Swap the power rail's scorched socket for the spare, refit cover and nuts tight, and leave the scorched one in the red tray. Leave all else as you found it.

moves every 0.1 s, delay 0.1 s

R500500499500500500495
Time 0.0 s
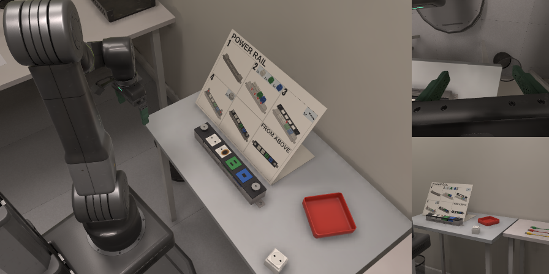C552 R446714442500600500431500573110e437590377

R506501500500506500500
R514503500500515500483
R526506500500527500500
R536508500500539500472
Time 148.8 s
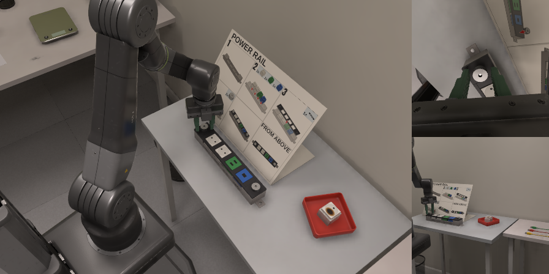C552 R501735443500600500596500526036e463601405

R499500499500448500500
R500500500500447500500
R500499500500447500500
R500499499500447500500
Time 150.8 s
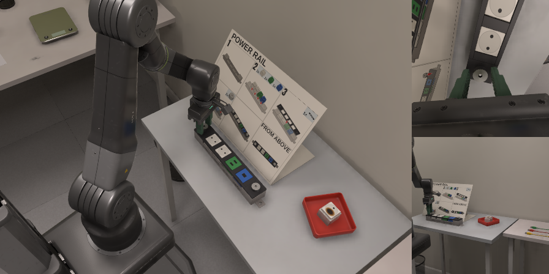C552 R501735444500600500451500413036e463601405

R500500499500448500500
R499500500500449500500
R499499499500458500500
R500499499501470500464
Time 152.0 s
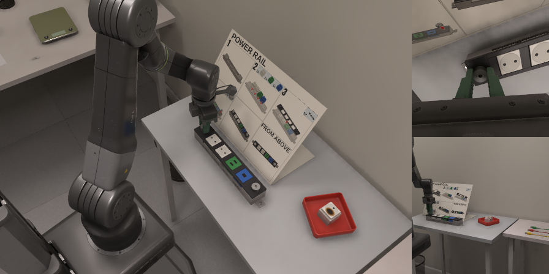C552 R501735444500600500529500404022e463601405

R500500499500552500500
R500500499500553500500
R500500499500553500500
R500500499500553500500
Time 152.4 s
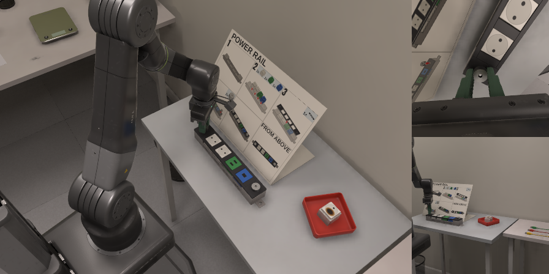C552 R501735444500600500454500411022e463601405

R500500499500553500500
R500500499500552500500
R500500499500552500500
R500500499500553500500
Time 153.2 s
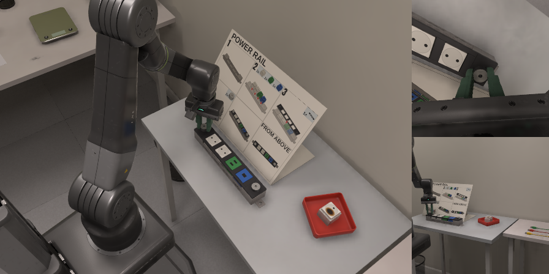C552 R501736444500600500412500547022e463602405

R500500499500553500500
R500500499500553500500
R500500499500553500500
R500500499500553500500
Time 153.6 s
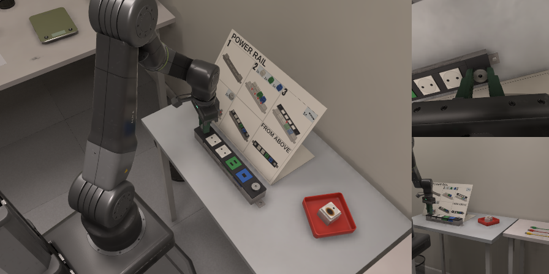C552 R501736444500600500471500596022e463602405

R500499499500553500500
R500499499500553500500
R500499499500553500500
R500499499500553500500
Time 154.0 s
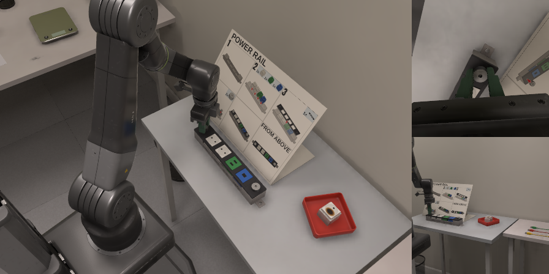C552 R501736444500600500548500588022e463602405

R500499499500553500500
R500499499500553500500
R500499499500553500500
R500499499500551500500
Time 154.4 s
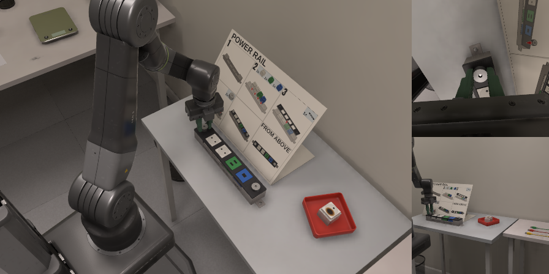C552 R501736444500600500596500528022e463602405

R500499499500542500500
R500499499500530500514
R500499499500517500500
R500499499500508500500
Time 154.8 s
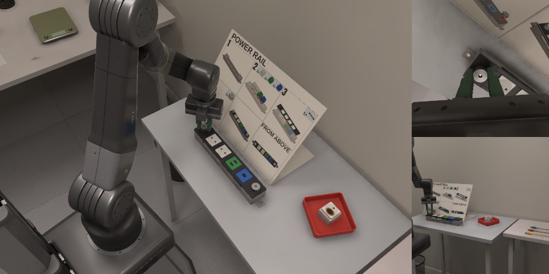C552 R501736444500600500596500473023e463602405

hold
hold
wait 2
R499500499500492500500
R499500499500482500500
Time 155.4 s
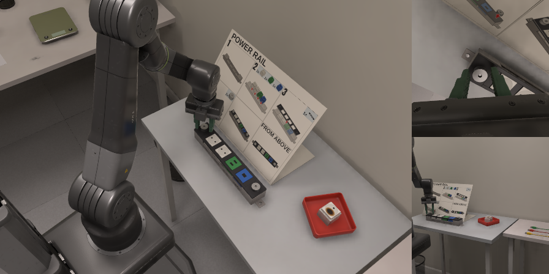C552 R501736444500600500595500469036e463602405

R500499499500467500500
R500499499500454500500
R500499499500448500500
R499500499500447500500
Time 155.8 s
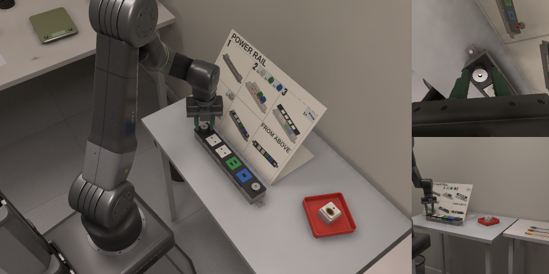C552 R501736443500600500599500515036e463602405

R499500500501447500500
R499499500501448500500
R500499499500448500500
R500499499500447500500
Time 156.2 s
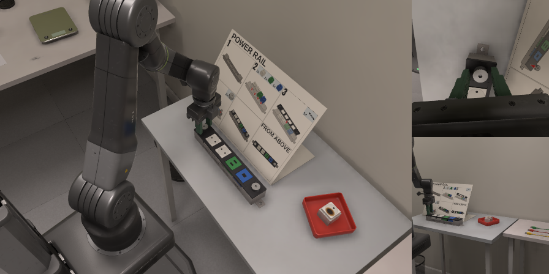C552 R501736444500600500559500581036e463601405

R500500499500447500500
R500500499500447499500
R500500499500447499500
R499499499500447500500
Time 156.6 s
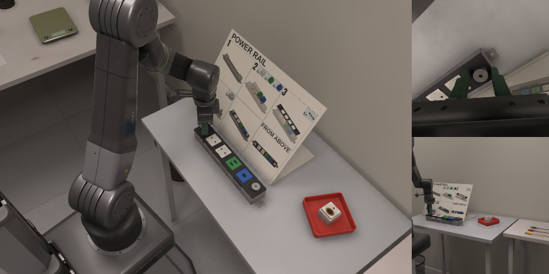C552 R501736444500600500484500599036e463602405

R499499499500447500500
R500499500500447500500
R500499500500447500500
R500500499500447500500
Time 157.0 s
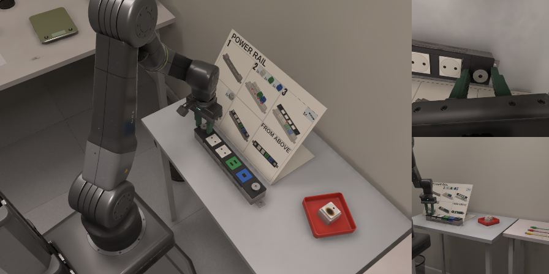C552 R501736444500600500419500558036e463601405

R500500499500448500500
R500499499500448500500
R499499499500447499500
R499499499500447499500
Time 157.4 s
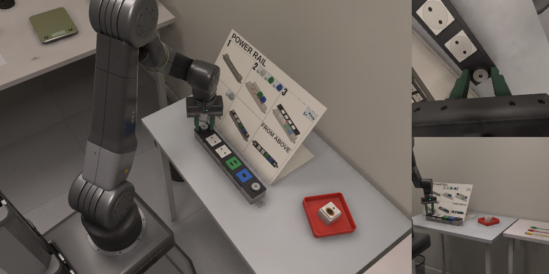C552 R501736444500600500401500484036e463602405

R500500499500447500500
R500500499500447500500
R500499499500447500500
R499499500500447500500
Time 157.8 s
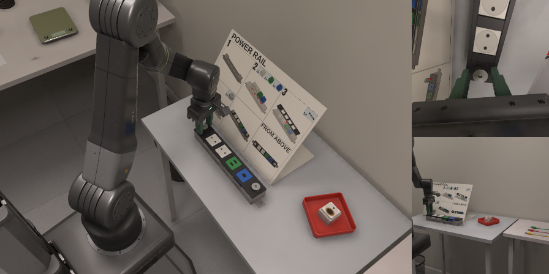C552 R501736443500600500443500418036e463602405

R500499500500447500500
R500500499500449500500
R500500499500458500500
R499500499500470500464
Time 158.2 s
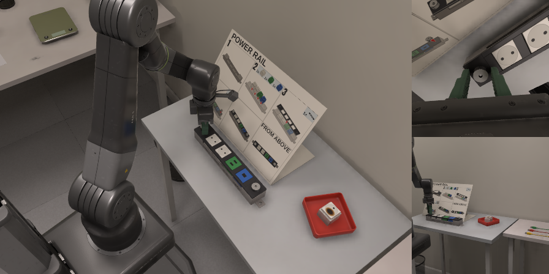C552 R501736444500600500517500401036e463602405

R499499499501483500500
R500499499501493500500
R500499499500498500500
R500500499500501500500
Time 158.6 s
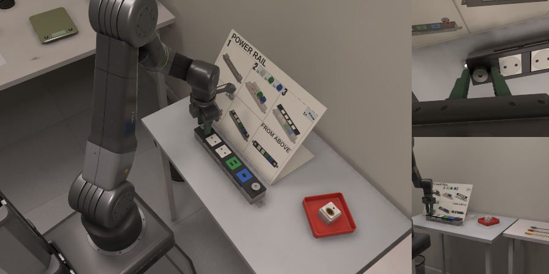C552 R501736444500600500545500411033e463601405

R499500499500508500500
R499500499500517500500
R499500499500532500500
R500500499500546500500
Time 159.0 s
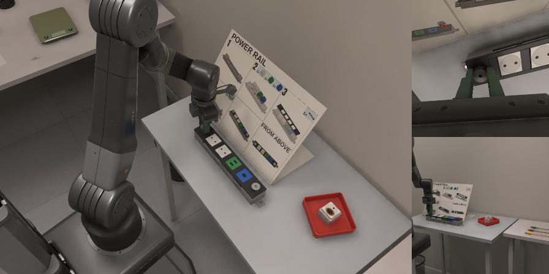C552 R501736444500600500535500406022e463601405

R499500499500552500500
R499500499500553500500
R499500499500553500500
R499500499500553500500
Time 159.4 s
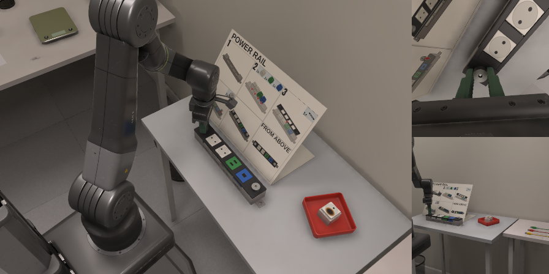C552 R501736444500600500463500407022e463601405

R500500499500553500500
R500500499500553500500
R500500499500553500500
R500500499500553500500
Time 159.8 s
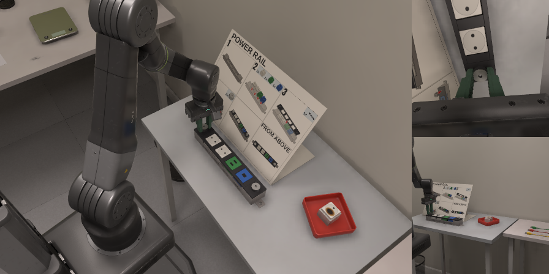C552 R501736444500600500408500461022e463602405

R500500499500553500500
R500500499500553500500
R500500499500553500500
R500500499500553500500
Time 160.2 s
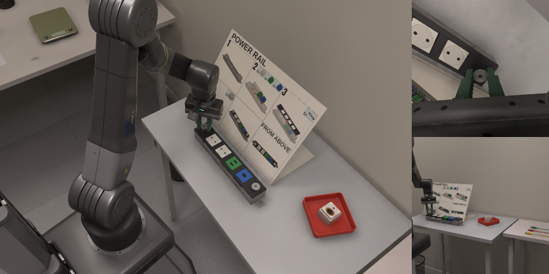C552 R501736444500600500408500538022e463602405

R500500499500552500500
R500500499501552500500
R500500499501553500500
R500500499500553500500
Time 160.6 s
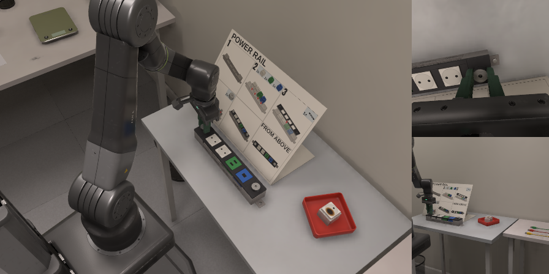C552 R501736444500600500461500592022e463602405

R500500499500553500500
R500500499501553500500
R500500499501553500500
R500500499500553500500
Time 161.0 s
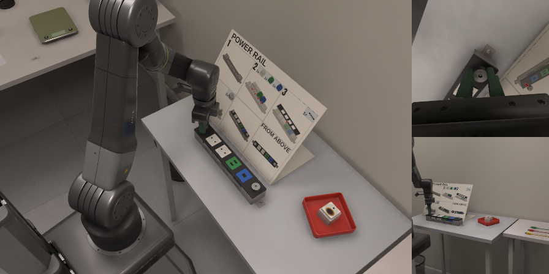C552 R501736444500600500539500592022e463602406

R500500499500553500500
R500500499500553500500
R500500499500553500500
R500500499500551500500
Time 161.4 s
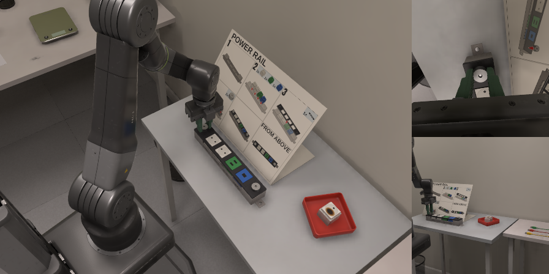C552 R501736444500600500593500537022e463602406

R500500499500542500500
R500500499500531500514
R500500499500518500500
R500500499500507500500
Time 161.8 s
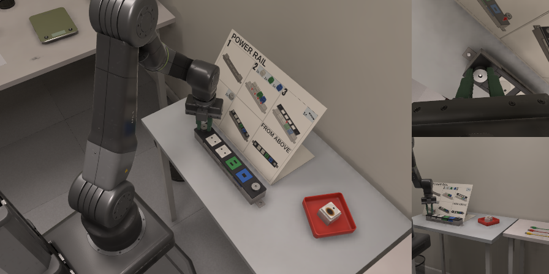C552 R501736444500600500597500476022e463602406

hold
hold
R499499499
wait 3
R500499500500493500500
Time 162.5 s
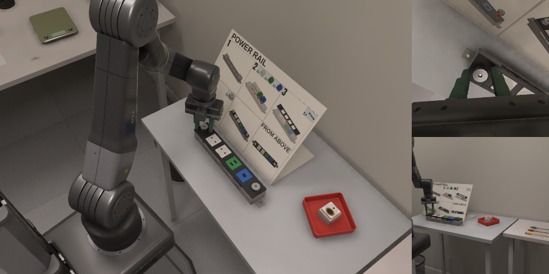C552 R501736444500600500595500470036e463602406

R500499500500483500500
R500499499500467500500
R500500499501454500500
R499500499501448500500
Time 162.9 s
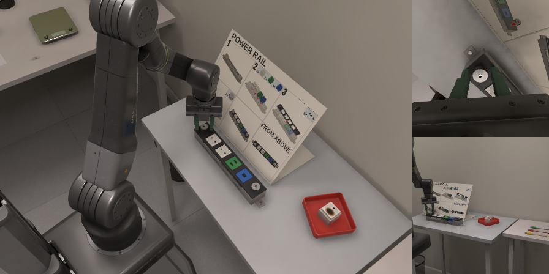C552 R501736444500600500600500505036e463602406

R499499499500447499500
R500499499500447499500
R500499499500447500500
R500500499500447500500
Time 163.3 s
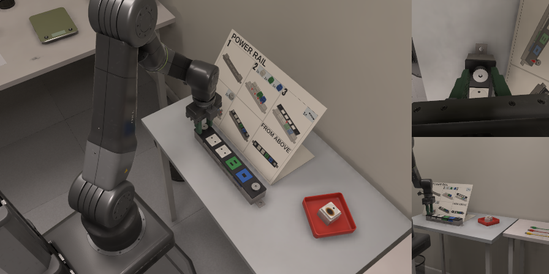C552 R501736444500600500567499575036e463602405

R500500500500448500500
R499499499500448500500
R499499499500447500500
R500499499500447500500
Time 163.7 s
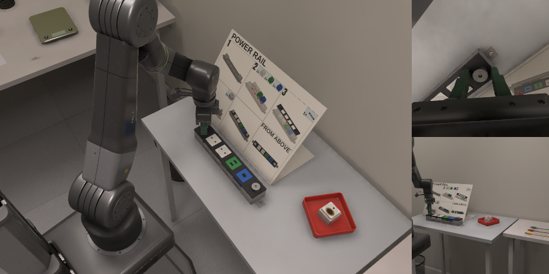C552 R501736444500600500494500600036e463602405

R500500500500447500500
R500500499500447500500
R500500499500447499500
R500499499500447499500
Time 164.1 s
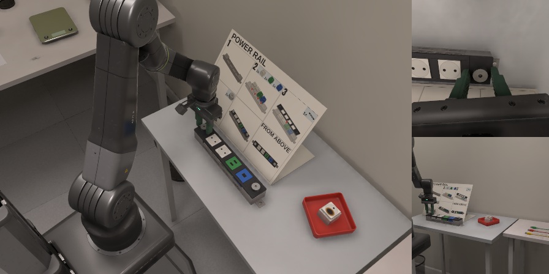C552 R501736444500600500425500566036e463602405

R499499499500447500500
R499499499500447500500
R500500499500447500500
R500500499500447499500
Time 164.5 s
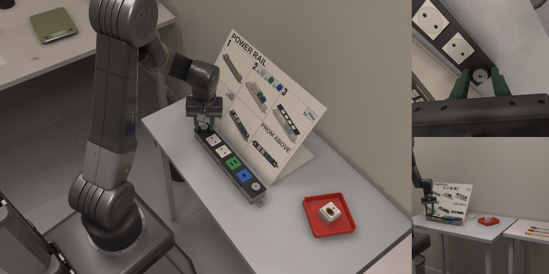C552 R501736444500600500400500493036e463602405

R500499500500447499500
R499499500500447500500
R500499499500449500500
R500500499500458500500
